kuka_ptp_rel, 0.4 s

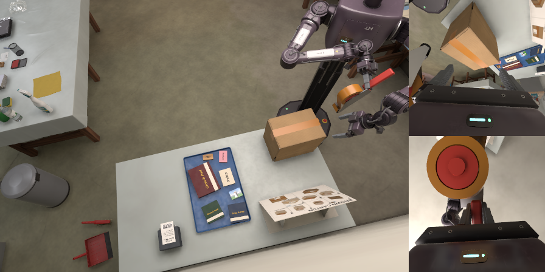R joints 73 14 -91 131 14 -94 27, 405 135 504, 87 39 -30, -49 59 -65, 22. L joints 104 28 -106 66 -60 42 47, 616 75 409, -3 -58 -82, 100 -5 0, 110. Torso joints 919. Base. Camera 1371 -199 1492, -36 -28 -89, -43 90 -10

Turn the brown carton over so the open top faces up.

R: PTP_REL {A1 0.04, A2 -0.22, A3 -0.03, A4 -0.13, A5 -0.03, A6 -0.11, A7 0.02}
R: GRIP(0.0)
L: PTP_REL {A1 0.01, A2 0.19, A3 0.03, A4 0.16, A5 0.00, A6 -0.01, A7 -0.04}
SET_base({forward 22.8, left -36.7, turn_left 0.64})
